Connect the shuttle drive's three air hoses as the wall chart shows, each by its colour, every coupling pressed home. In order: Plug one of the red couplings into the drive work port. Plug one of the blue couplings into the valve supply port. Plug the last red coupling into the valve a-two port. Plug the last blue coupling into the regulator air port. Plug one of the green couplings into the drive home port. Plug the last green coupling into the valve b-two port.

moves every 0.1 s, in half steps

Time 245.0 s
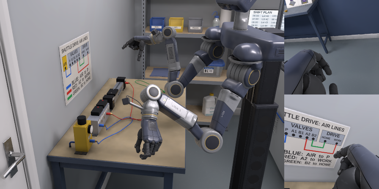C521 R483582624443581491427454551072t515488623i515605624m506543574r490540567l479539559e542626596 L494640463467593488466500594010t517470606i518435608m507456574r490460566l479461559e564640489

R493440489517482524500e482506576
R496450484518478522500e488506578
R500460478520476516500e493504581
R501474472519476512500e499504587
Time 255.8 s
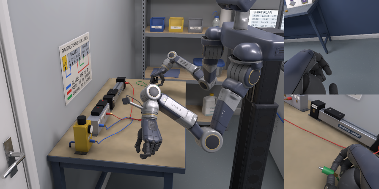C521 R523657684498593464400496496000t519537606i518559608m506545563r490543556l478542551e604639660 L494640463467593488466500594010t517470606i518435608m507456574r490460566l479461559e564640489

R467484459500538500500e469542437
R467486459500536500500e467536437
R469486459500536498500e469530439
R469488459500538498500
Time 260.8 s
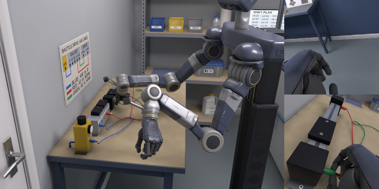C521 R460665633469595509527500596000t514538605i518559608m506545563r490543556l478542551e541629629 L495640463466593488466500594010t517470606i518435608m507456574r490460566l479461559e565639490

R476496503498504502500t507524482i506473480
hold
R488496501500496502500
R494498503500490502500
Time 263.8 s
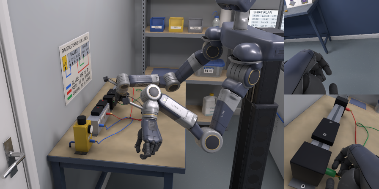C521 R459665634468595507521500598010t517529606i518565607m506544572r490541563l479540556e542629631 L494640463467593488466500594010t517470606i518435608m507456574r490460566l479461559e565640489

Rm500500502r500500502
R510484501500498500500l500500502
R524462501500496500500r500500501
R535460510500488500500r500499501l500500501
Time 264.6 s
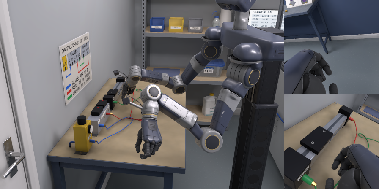C521 R469657639467594499500501600010t517530607i518565607m506543574r490540566l479539559e556638641 L495640463467593488466500594010t517470606i518435608m507456574r490460566l479461559e565640489

R541488540500464500500e567526529
R540488538500462500500e567522523
R543490540500462502500e568522513
R543492540500464502500
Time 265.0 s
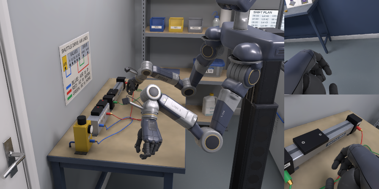C521 R478655649468594488468501595010t517530607i518565607m506543574r490540566l479539559e572643645 L494640463467593488466500594010t517470606i518435608m507456574r490460566l479461559e565640489

R540490538500464500500
R540490538500462500500
R539494540500462502500
R539496540500464502500
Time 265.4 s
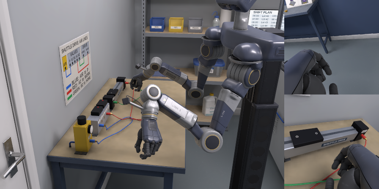C521 R487653657472594480442501582010t517530607i518565607m506543574r490540566l479539559e584647644 L494640463467593488466500594010t517470606i518435608m507456574r490460566l479461559e564640489

R541498540500464500500
R541500540500462500500
R540502538498462500500
R541502540498462500500
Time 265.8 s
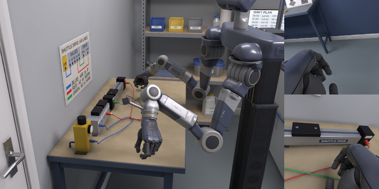C521 R495653665478594473424501565010t517530607i518565607m506543574r490540566l479539559e590648644 L494640463467593488466500594010t517470606i518435608m507456574r490460566l479461559e564640489

R541502540500462500500
R540504538500462500500e517488530
R538506538500462500500
R538506538500464500500
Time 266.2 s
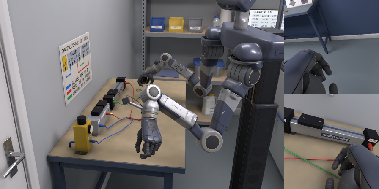C521 R505654675488594467407501537010t517530607i518565607m506543574r490540566l479539559e594645650 L494640463467593488466500594010t517470606i518435608m507456574r490460566l479461559e564640489

R540508538498464500500
R540508538498462500500
R538508536500462500500
R538510536500462500500
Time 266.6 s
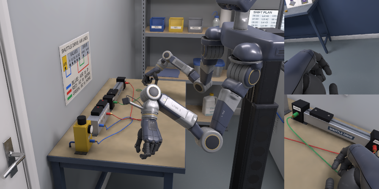C521 R513656683497593464400501509010t517530607i518565607m506543574r490540566l479539559e595641658 L494640463467593488466500594010t517470606i518435608m507456574r490460566l479461559e564640489

R540510538500464500500
R540510538500464500500
R540512536500462500500
R538512534500462500500
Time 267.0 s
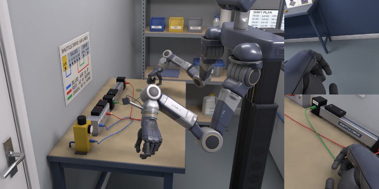C521 R521659691506593464401501484010t517530607i518565607m506543574r490540566l479539559e595635666 L494640463467593488466500594010t517470606i518435608m507456574r490460566l479461559e564640489

R538512534498464500500
R536512532498466500500e492460539
R531510529500470500500
R527506523502476500500
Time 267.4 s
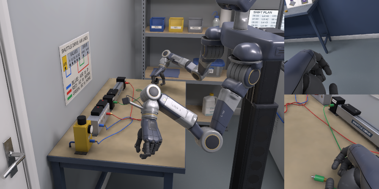C521 R530662699517593466410500456010t517530607i518565607m506543574r490540566l479539559e593626674 L494640463467593488466500594010t517470606i518435608m507456574r490460566l479461559e564640489

R520506516500482500500
R513504509500488500500
hold
hold
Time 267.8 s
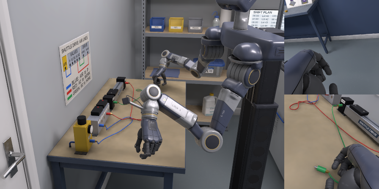C521 R533663702520593468415500447010t517530607i518565607m506543574r490540566l479539559e591623677 L494640463467593488466500594010t517470606i518435608m507456574r490460566l479461559e564640489

hold
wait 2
R502496498
hold
hold
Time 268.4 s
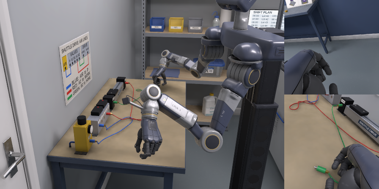C521 R533663702520593468415500447010t517530607i518565607m506543574r490540566l479539559e591623677 L494640463467593488466500594010t517470606i518435608m507456574r490460566l479461559e564640489

R502500496
R496512482
R491526469502498502500
R492534467
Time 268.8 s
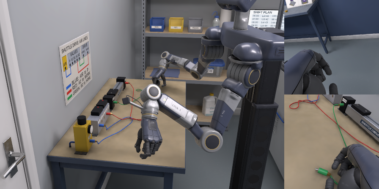C521 R532666698519593469415500447010t517530607i518565607m506543574r490540566l479539559e592626674 L494640463467593488466500594010t517470606i518435608m507456574r490460566l479461559e564640489

R495536472500498500500
R496534484500498500500
R499530494
R502518498
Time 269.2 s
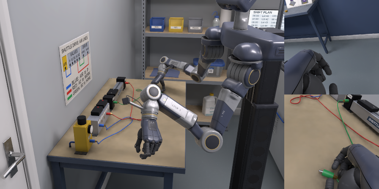C521 R530673695520593469416500446010t517530607i518565607m506543574r490540566l479539559e591629672 L494640463467593488466500594010t517470606i518435608m507456574r490460566l479461559e564640489

hold
hold
Rt500504500i500496500
Rt500505500i500495500
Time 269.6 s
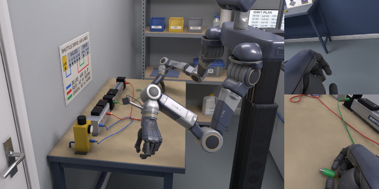C521 R530675695520593469416500446007t517531607i518563608m506543574r490540566l479539559e591630671 L494640463467593488466500594010t517470606i518435608m507456574r490460566l479461559e564640489

hold
Ri500495500
Rt500499500i501495500
Rt501502498i501496498
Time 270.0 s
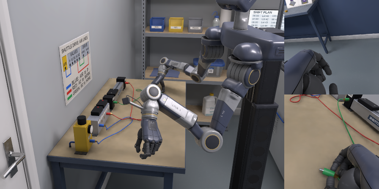C521 R530675695520593469416500446003t517533607i518559608m507543574r490540566l479539559e591630671 L494640463467593488466500594010t517470606i518435608m507456574r490460566l479461559e564640489

Rt502514491i503487491m500500498r500501498l500501498
Rt503524484i504480484m500500497r500500497l501500497
Rt504525483i505478484m500500497r500500497l501500497
Rt503526483i505476483m500500497r500500497l501500498
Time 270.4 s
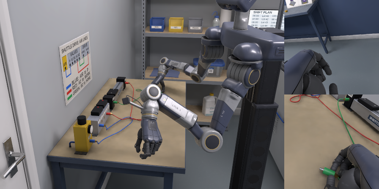C521 R530675695520593469416500446000t518535605i519558607m507544571r490540563l479539556e591630671 L494640463467593488466500594010t517470606i518435608m507456574r490460566l479461559e564640489

Rt503526482i505476482m500500497r500500497l500500498
Ri506475481m500500497r500500497l500500498
Ri506475480m500500497r500500497l500500498
R502494498
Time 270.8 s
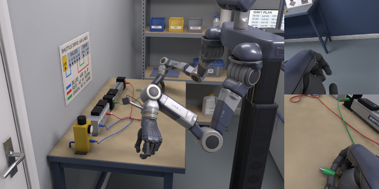C521 R530674695520593469416500446000t518536606i518558608m507544567r490540559l479539554e591630671 L494640463467593488466500594010t517470606i518435608m507456574r490460566l479461559e564640489

R502470498500502500500m500500497r500501497l500501498
R499448492500504500500
R487448475500516498500
R475460458499530494500m500501498r499501499l500501499e516522476
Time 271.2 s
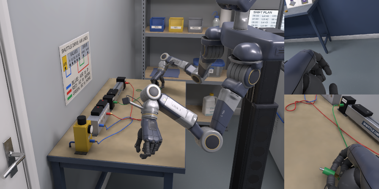C521 R528665691518593468411501454000t518536606i518558608m507544564r490541557l479540552e593631670 L495640463467593488466500594010t517470606i518435608m507456574r490460566l479461559e564640489

R471472451501536494500e517528470
R470478447501536494500
R470480447499536494500r500502499l500501499
R470480447499538494500
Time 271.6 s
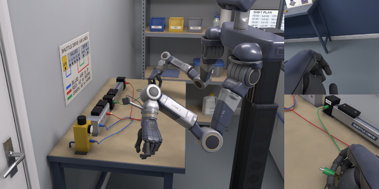C521 R521660680513592464402506480000t518536606i518558608m507545563r490543556l478542551e595637663 L494640463467593488466500594010t517470606i518435608m507456574r490460566l479461559e564640489

R468480447499538494500
R468480447499536494500
R470482447499536494500
R470484449501538494500
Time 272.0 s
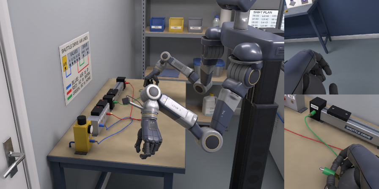C521 R513656668507592461401511509000t518536606i518558608m507545563r490543556l478542551e595643655 L494640463467593488466500594010t517470606i518435608m507456574r490460566l479461559e564640489

R470484449499538494500
R470486447499536494500
R470488447499536494500
R470490447497536494500
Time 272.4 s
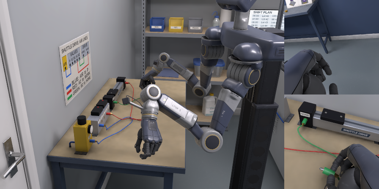C521 R506654656500592460408516536000t518536606i518558608m507545563r490543556l478542551e592646648 L494640463467593488466500594010t517470606i518435608m507456574r490460566l479461559e564640489

R470492447497536494500e485504492
R470494447497538494500
R470496449497538494500
R470498447498538496500
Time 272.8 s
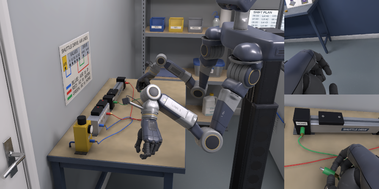C521 R499653645492591459423521560000t518536606i518558608m507545563r490543556l478542551e588646646 L494640463467593488466500594010t517470606i518435608m507456574r490460566l479461559e564640489

R470500447496538496500
R470504447496536496500
R470506449496536496500
R470506449494538497500
